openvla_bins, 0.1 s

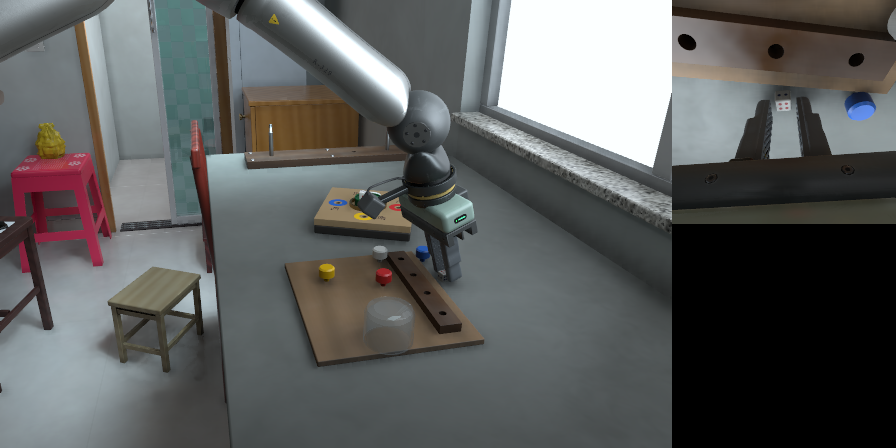R 157 61 786, 26 83 50, -43 -36 83, 20. Base. Camera 383, 1 -92 -39

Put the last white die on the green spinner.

128 128 128 128 128 128 21 128 128 128
